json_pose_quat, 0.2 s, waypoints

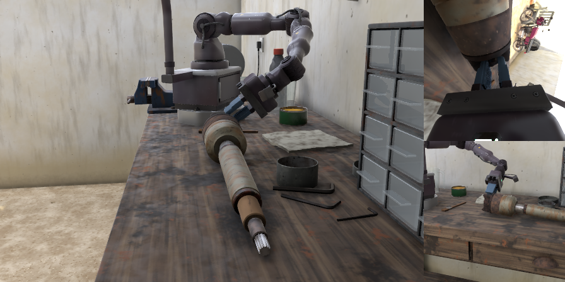R 230 -349 975, -72 -35 -60, -49 -36 80, 16. Camera 626 -1290 1169, -42 87 -25, 90 43 -2
{"arm": {"position": [0.230, -0.349, 0.975], "rotation": [0.366, 0.783, -0.433, -0.257], "gripper": 0.016}}

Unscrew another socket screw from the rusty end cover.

{"arm": {"position": [0.228, -0.351, 0.979], "rotation": [0.212, 0.839, -0.472, -0.169]}}
